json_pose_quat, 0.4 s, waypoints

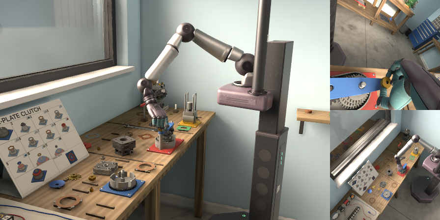R 327 379 103, 0 1 -100, -95 32 0, 14, tips 17 28 107, 17 70 108, 6 43 74, -10 40 66, -21 39 60. Base. Camera -559 1616 618, 55 -79 -26, -82 -57 1
{"arm": {"position": [0.327, 0.379, 0.103], "rotation": [0.003, -0.584, 0.812, 0.003], "gripper": 0.014, "thumb": [0.017, 0.028, 0.107], "index": [0.017, 0.070, 0.108], "middle": [0.006, 0.043, 0.074], "ring": [-0.010, 0.040, 0.066], "little": [-0.021, 0.039, 0.060]}, "base": [0.000, 0.000, 0.000]}

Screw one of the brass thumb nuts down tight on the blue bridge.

{"arm": {"position": [0.326, 0.380, 0.103], "rotation": [0.002, -0.548, 0.837, 0.003], "gripper": 0.000, "thumb": [0.019, 0.039, 0.102], "index": [0.019, 0.058, 0.102], "middle": [0.006, 0.043, 0.070], "ring": [-0.010, 0.040, 0.062], "little": [-0.020, 0.039, 0.057]}}
